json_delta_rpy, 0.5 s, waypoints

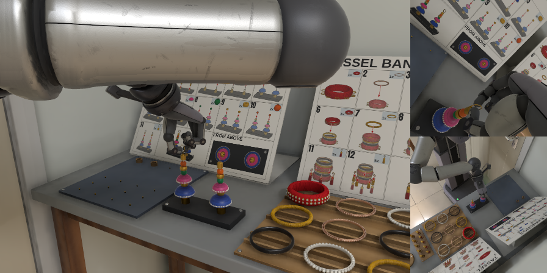R 451 -140 912, 1 3 -100, 92 -38 0, 0, tips 15 30 90, 16 47 91, 6 37 62, -8 34 55. Base. Camera -114 -461 1143, 86 42 -29, 43 -90 -3

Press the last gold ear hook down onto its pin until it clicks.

{"arm": {"position": {"x": 0.4, "y": -0.6, "z": -8.6}, "thumb": {"thumb_x": 0.0, "thumb_y": 1.1, "thumb_z": 1.0}, "index": {"index_x": 0.0, "index_y": 0.9, "index_z": 1.0}, "middle": {"middle_x": 0.0, "middle_y": 0.0, "middle_z": 0.1}, "ring": {"ring_x": 0.0, "ring_y": 0.0, "ring_z": 0.1}}, "base": {"forward": -0.2, "left": 0.3, "turn_left": 0.0}}
